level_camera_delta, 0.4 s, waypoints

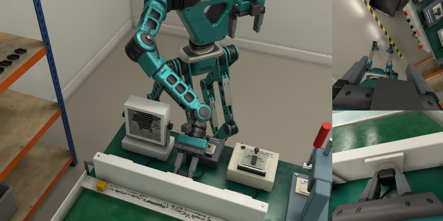R 59 929 742, -29 55 -78, -94 0 35, 36. L 277 647 1152, 0 100 0, -91 0 -41, 94. Camera 1741, 0 66 75, 100 -1 0

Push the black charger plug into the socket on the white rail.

R496505493490501504490 L500500499
